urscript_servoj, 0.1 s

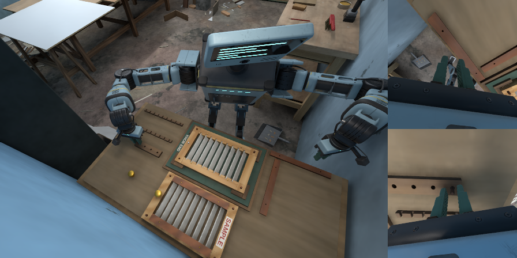R joints 124 79 -83 106 -87 99 30, 453 -460 910, 0 0 -100, -5 -100 0, 20. L joints 151 69 -103 110 -76 100 61, 453 379 980, 0 0 -100, 35 -94 0, 20. Torso joints 330. Base. Camera 832 -50 1675, -54 -14 -83, -17 98 -6
servoj([2.1715, 1.3771, -1.4452, 1.8519, -1.5209, 1.7283, 0.5254]) # right
rq_move(209) # right
servoj([2.6438, 1.2130, -1.7970, 1.9224, -1.3183, 1.7468, 1.0683]) # left
rq_move(209) # left
set_torso([0.330])
set_base([0.000, 0.000, 0.0000])

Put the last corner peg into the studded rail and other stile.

rq_move(255) # right
set_base([0.000, 0.000, 0.0002])
